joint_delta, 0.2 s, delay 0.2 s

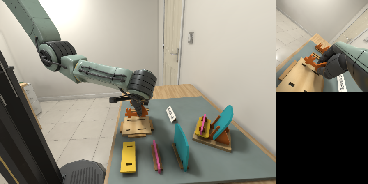R joints 42 24 60 45 -105 -114, 509 -185 913, 8 21 -98, 24 95 22, 1, tips 20 45 148, 30 65 150, 8 65 150, -13 52 68. Torso joints 829. Camera 381 -684 1241, 22 89 -41, 96 -27 -6

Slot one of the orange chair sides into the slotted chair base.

R498502493494502493499t502517494i498492497m499492496r500500500
